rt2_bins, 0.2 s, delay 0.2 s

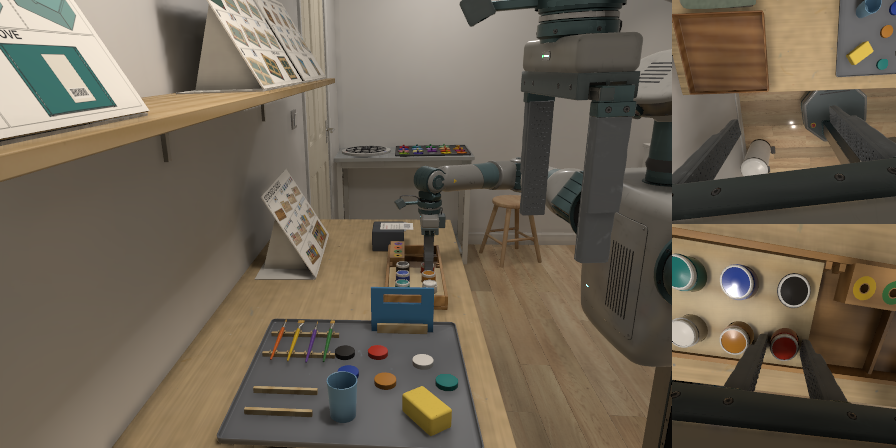R 367 -531 55, 0 0 -100, -11 -99 0, 47. L 395 395 477, 0 0 -100, 0 -100 0, 128. Base. Camera 594 861 627, 3 -95 -30, -100 -2 -4

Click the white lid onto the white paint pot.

0 128 131 150 128 128 128 160 128 128 128 128 128 128 0 128 128 128
